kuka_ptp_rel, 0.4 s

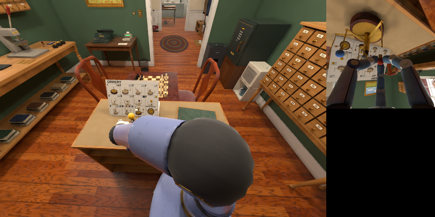R joints -94 13 -31 125 -60 18 30, 348 401 202, 57 33 -75, -10 94 33, 11, tips 0 -14 146, 12 7 146, -10 6 145. Torso joints 516. Base. Camera 20 155 740, 68 4 -74, 6 -100 0

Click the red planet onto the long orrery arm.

PTP_REL {A1 -7.26, A2 2.80, A3 -5.56, A4 4.03, A5 -26.83, A6 -0.48, A7 30.12}
GRIP(0.0)
SET_middle({middle_x -0.4, middle_y -1.0, middle_z -0.3})
